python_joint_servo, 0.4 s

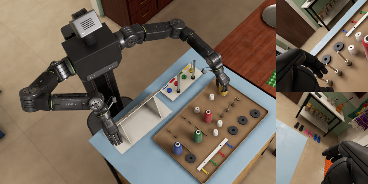R joints 130 38 -115 109 85 -68 72, 535 -118 427, 0 0 -100, 100 0 0, 81, tips 13 -10 103, 18 89 104, 3 90 105, -11 90 102, -24 88 86. L joints 5 74 -8 80 75 -48 0, 489 566 170, -1 -1 -100, -99 -12 1, 25, tips 13 -20 105, 19 -58 105, 5 -58 106, -8 -34 55, -18 -33 50. Torso joints 771. Base. Camera 1193 -208 1763, -50 19 -84, 50 86 -11
right.servo_j([2.268, 0.655, -2.004, 1.895, 1.476, -1.179, 1.251])
right.gripper.move(0.081)
right.move_thumb(0.013, -0.010, 0.103)
right.move_index(0.018, 0.089, 0.104)
right.move_middle(0.003, 0.090, 0.105)
right.move_ring(-0.011, 0.090, 0.102)
right.move_little(-0.024, 0.088, 0.086)
left.servo_j([0.081, 1.289, -0.139, 1.402, 1.312, -0.830, -0.008])
left.gripper.move(0.025)
left.move_thumb(0.013, -0.020, 0.105)
left.move_index(0.019, -0.058, 0.105)
left.move_middle(0.005, -0.058, 0.106)
left.move_ring(-0.008, -0.034, 0.055)
left.move_little(-0.018, -0.033, 0.050)
torso.move(0.771)
base.move(0.000, 0.000, 0.000)

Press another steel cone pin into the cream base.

right.servo_j([2.269, 0.657, -2.003, 1.896, 1.477, -1.179, 1.251])
left.servo_j([0.623, 1.054, -0.333, 1.007, 0.992, -0.980, 0.068])
left.move_index(0.020, -0.058, 0.105)
